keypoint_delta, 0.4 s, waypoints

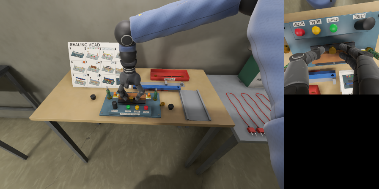R -63 509 514, 0 100 -1, -98 0 22, 44, tips 0 -33 176, 15 32 178, -15 36 178. Base. Head -4 43. Camera 572, 0 69 72, 100 0 0

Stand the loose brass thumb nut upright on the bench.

R500479501499500507506500491t500500500i500500500m500496500 B500500500
